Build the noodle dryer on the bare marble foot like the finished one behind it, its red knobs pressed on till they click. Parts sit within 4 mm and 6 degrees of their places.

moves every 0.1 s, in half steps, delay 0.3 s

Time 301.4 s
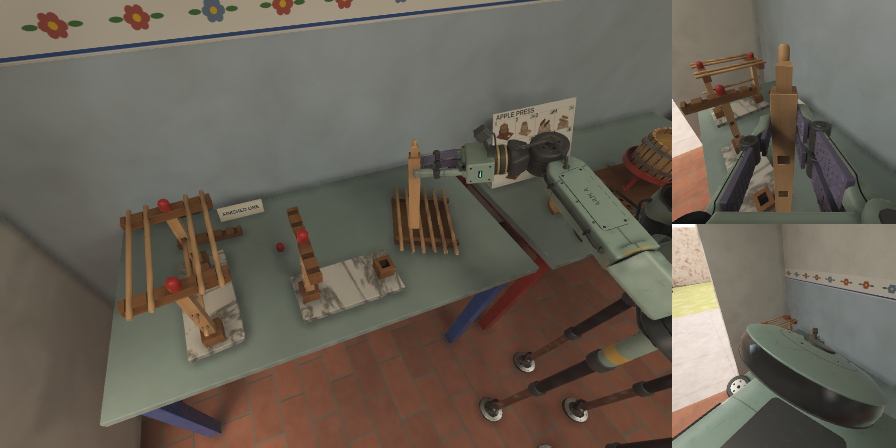C550 R545621386404528511511501599025e624612294

R482576473498456513500e441496578
R492544484497474508500e467490553
hold
hold
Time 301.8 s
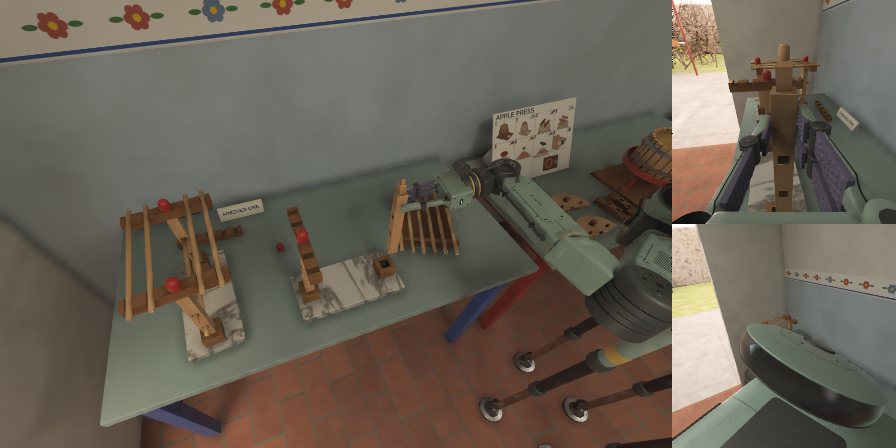C550 R539640379405514474474500596025e610614309

hold
hold
R500500500500498500500
R500502500
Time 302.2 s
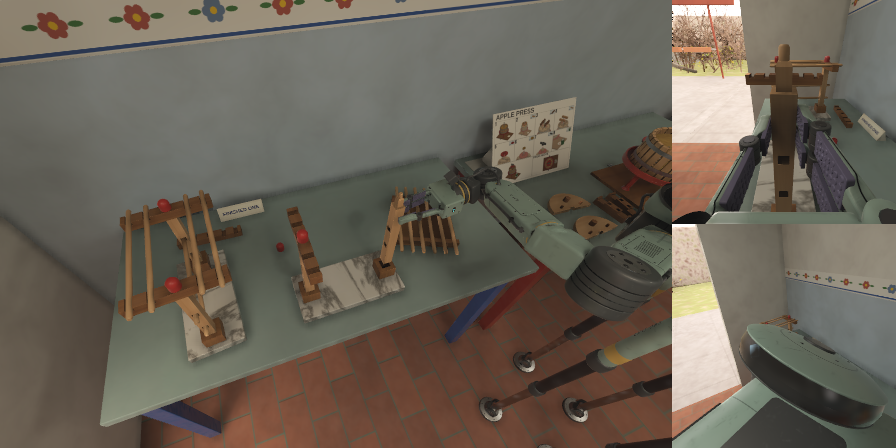C550 R538643377406512467466500594025e609613311

R500506500
R500510500
R500510500e499492507
R500510500e501482511
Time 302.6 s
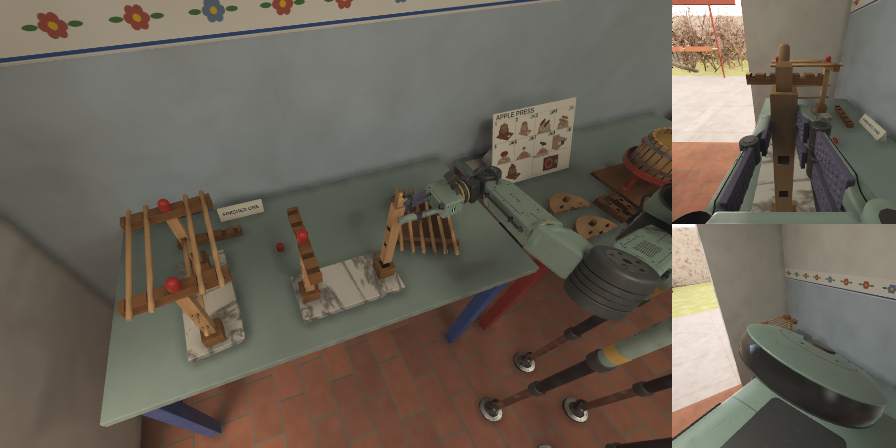C550 R538644377407512466466500594025e609613312

R500510500e501480511
R501510502e500488509
R500510500
R500510500
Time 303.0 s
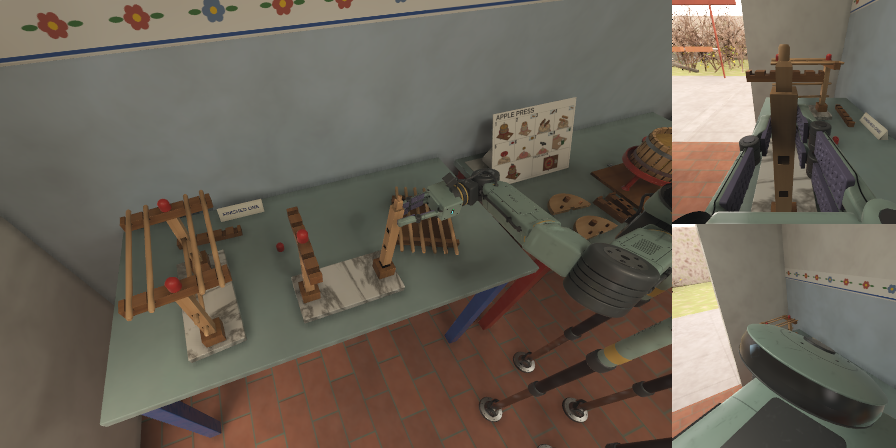C550 R538646377407512466466500594025e609611314

R500510500
R500510500
R500510500
R500510500
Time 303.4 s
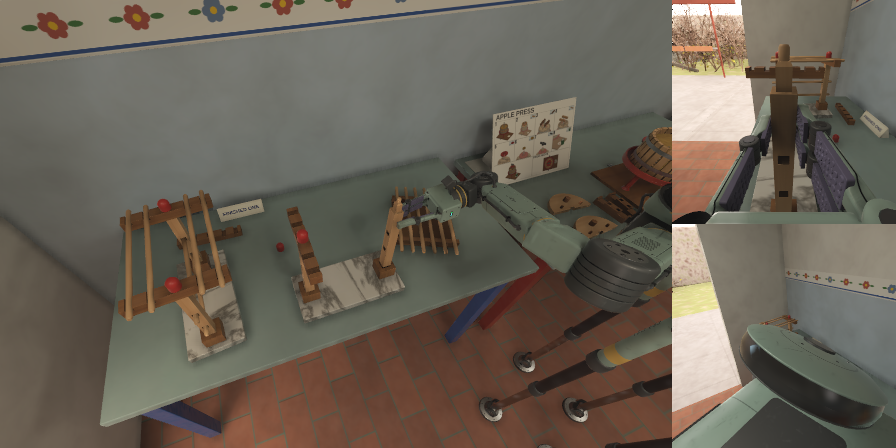C550 R538648377407512466466500594025e608611314

R500510500
R500510500
R500510500
R502510499
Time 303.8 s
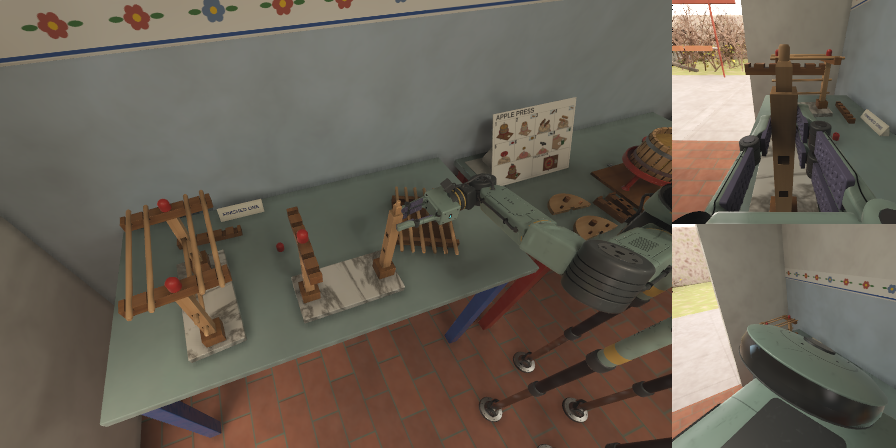C550 R538651377407512466466500594025e608612314

R502510499
R500510500
R500510500
R500510500e497500506
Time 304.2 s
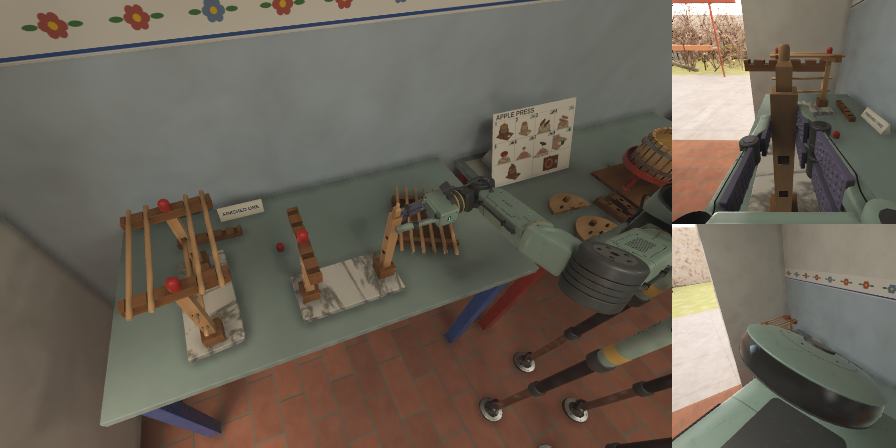C550 R538653377407512466466500594025e607614315

R501510502e497492508
R500510500e499486512
R500510500e499484512
R500510500e498490510
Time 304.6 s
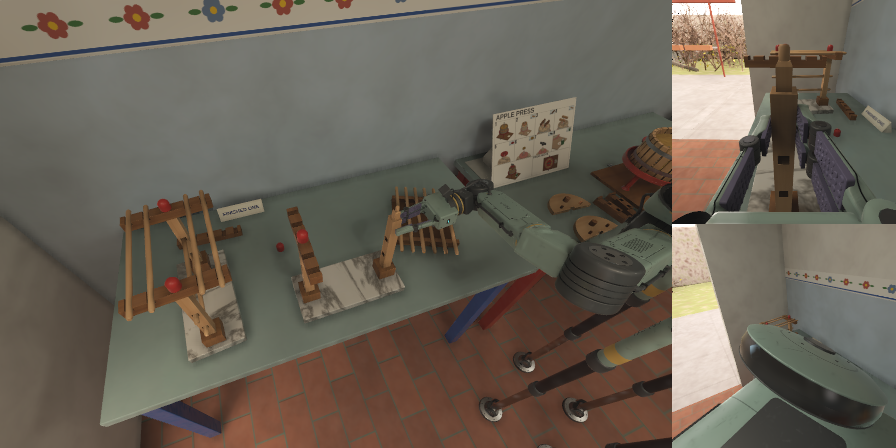C550 R538655377407512466466500594025e606614316

R500510500e498498505
R500508500
hold
hold
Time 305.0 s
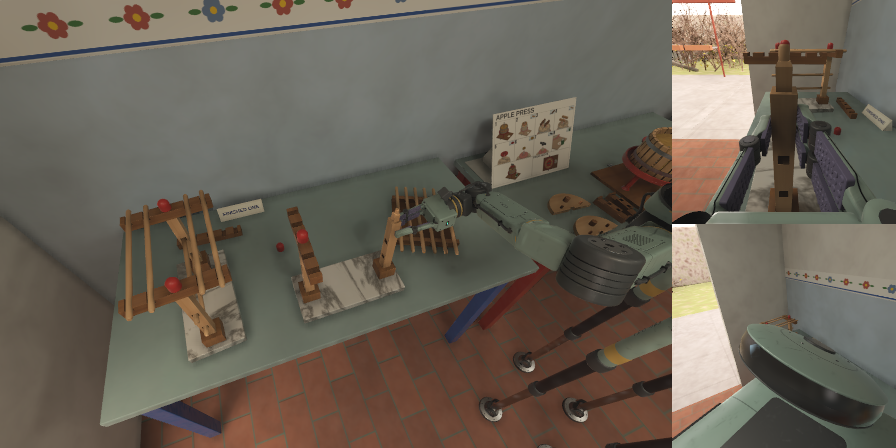C550 R538658377407512466466500594025e606612318

R500504500500500500524
hold
hold
hold
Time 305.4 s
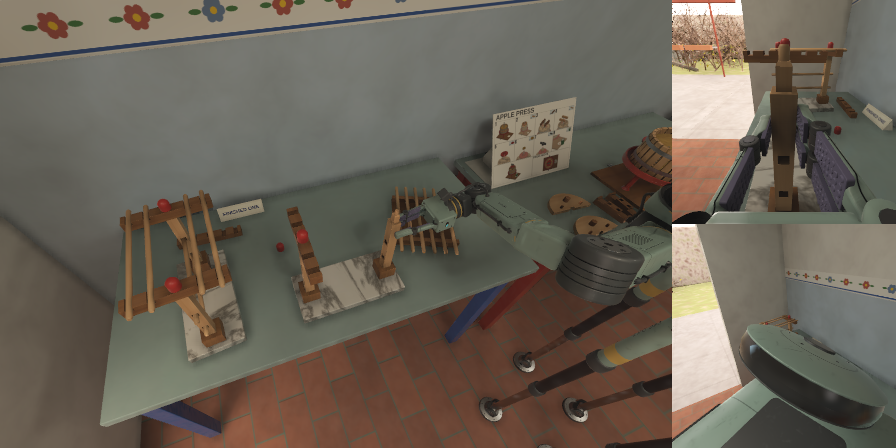C550 R538658377407512466466500594026e606612318

hold
hold
R504498503
R523490509
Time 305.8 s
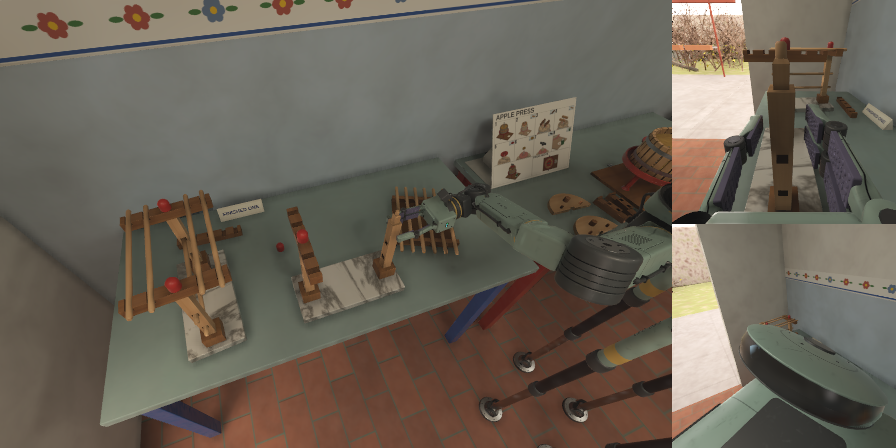C550 R538658377407511466466500594049e606612318

R545480517500502500477
R557470527502506495500
R556466534502512487500
R544466540506524477500
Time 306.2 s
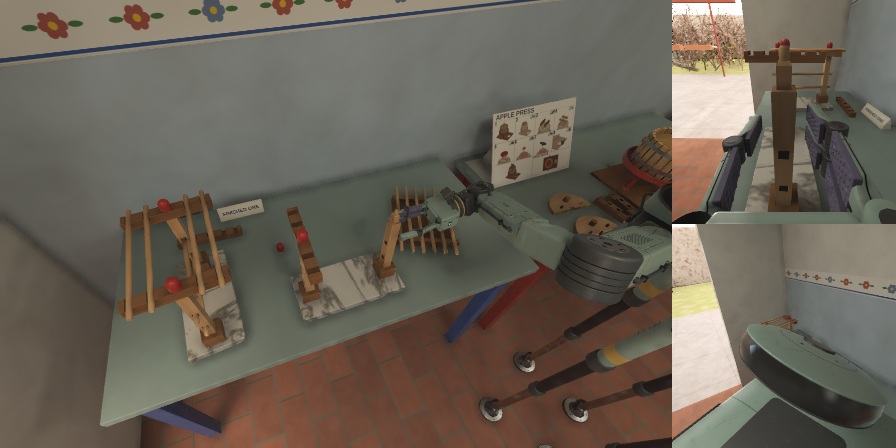C550 R543656379406512467466500594049e606611318

R531470547507534467500e539492441
R529470550507540462500e536516436
R530474557505542461500e530518446
R531478560502542461500
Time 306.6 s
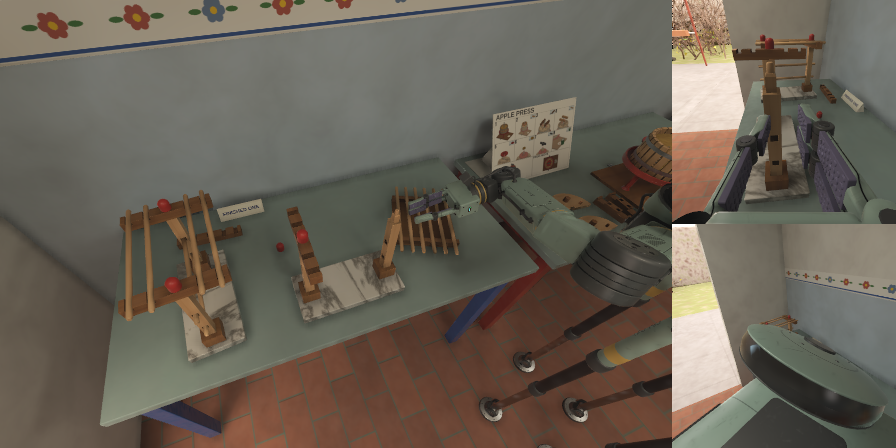C550 R553650387406528482482501598026e612607312

R535482563498542461500
R538486568495542460500
R538492568493542461500
R539498570491542462500
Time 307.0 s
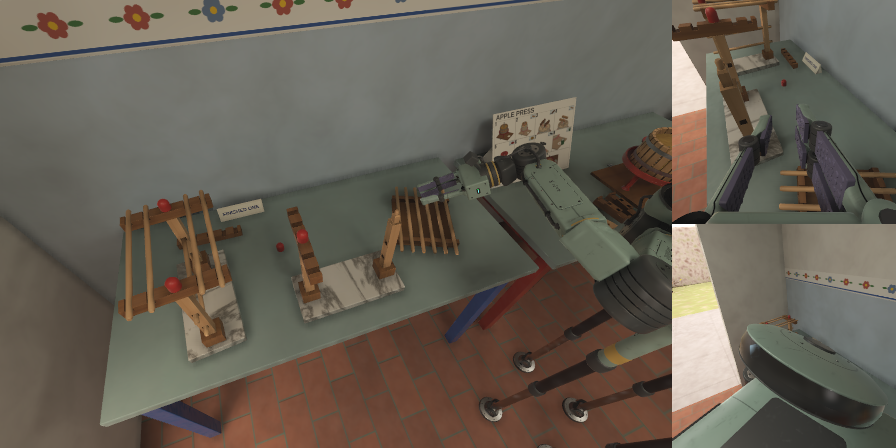C550 R560645400417554510513502599026e616609304

R542504571488542464500
R542510573484540465500
R545516573481540465500
R543522570479540468500
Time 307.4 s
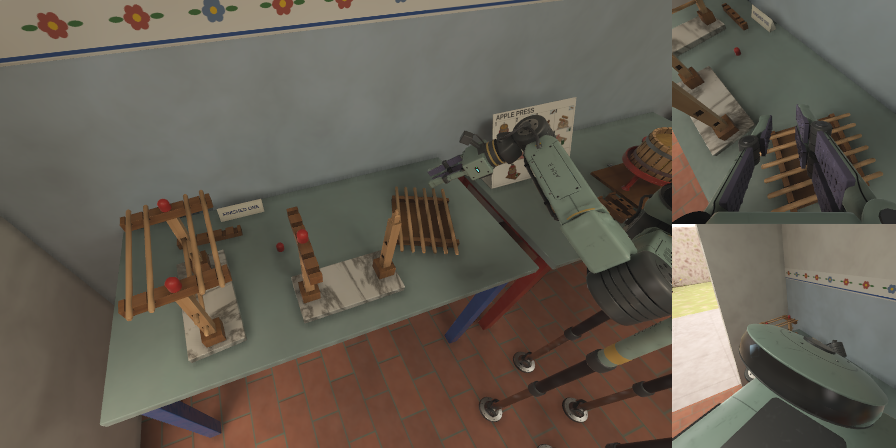C550 R569644415441576527543501590026e612609309

R543528570477540469500
R543534570474540471500
R542540568473540474500
R542548568471540475500
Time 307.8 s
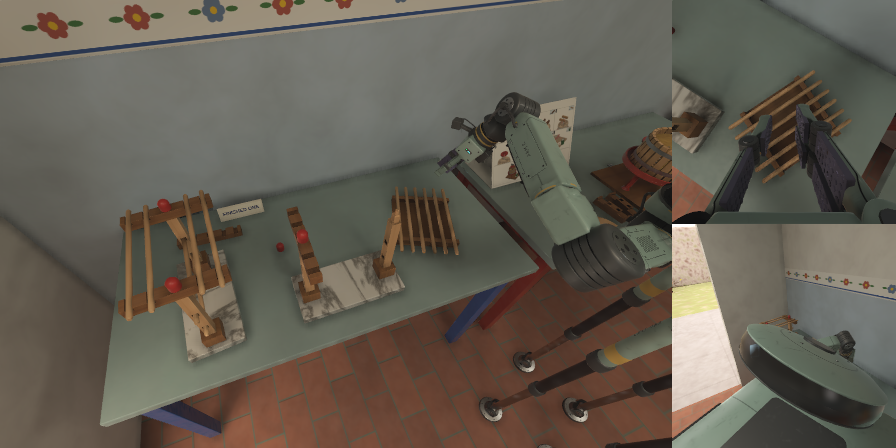C550 R579649430470592526568501573026e603609325

R541554565468540478500
R539562561467540481500
R538568559467540484500e492518624
R533576555464540487500
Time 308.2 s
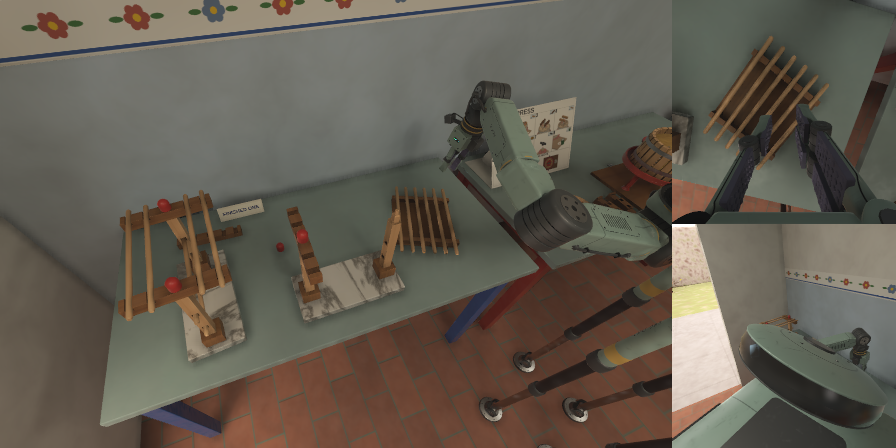C550 R588659444494599509587501549026e597611349

R532582553463540490500
R528590549465540493500
R524590542466538495500e529530616
R521584532470532498500e536516603
